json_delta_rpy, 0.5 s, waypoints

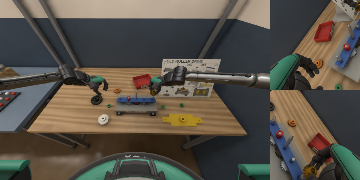R 465 -120 170, 0 -1 -100, 88 47 -1, 16, tips 15 31 124, 24 62 125, 6 62 124, -10 42 56, -22 42 51. L 453 202 184, -1 1 -100, -88 48 1, 28, tips 16 -27 123, 24 -70 125, 6 -70 125, -10 -40 65, -21 -39 59. Base. Head 0 47. Camera 90 1 605, 66 0 -75, 0 -100 0

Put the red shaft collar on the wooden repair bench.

{"right": {"position": {"x": -1.4, "y": -111.6, "z": -44.8}, "rotation": {"roll": 0.0, "pitch": 0.1, "yaw": 0.7}, "grip": 0.03, "thumb": {"thumb_x": 2.2, "thumb_y": 14.6, "thumb_z": -4.7}, "index": {"index_x": -1.6, "index_y": -9.6, "index_z": -3.0}, "middle": {"middle_x": -0.2, "middle_y": -5.7, "middle_z": -1.6}, "ring": {"ring_x": -0.2, "ring_y": -1.1, "ring_z": 1.0}, "little": {"little_x": 1.0, "little_y": -1.8, "little_z": 1.4}}, "left": {"position": {"x": 8.9, "y": -106.2, "z": -16.2}, "rotation": {"roll": 0.0, "pitch": -0.1, "yaw": -0.4}, "grip": 0.33, "thumb": {"thumb_x": -0.9, "thumb_y": 3.9, "thumb_z": 1.3}, "index": {"index_x": 0.1, "index_y": -1.2, "index_z": 0.5}, "middle": {"middle_x": 0.0, "middle_y": 0.0, "middle_z": 1.0}, "ring": {"ring_x": -0.2, "ring_y": 0.2, "ring_z": 0.5}, "little": {"little_x": 0.2, "little_y": -0.1, "little_z": 0.1}}, "base": {"forward": 0.3, "left": 0.3, "turn_left": 0.0}, "head": {"pan": 0.0, "tilt": -0.1}}
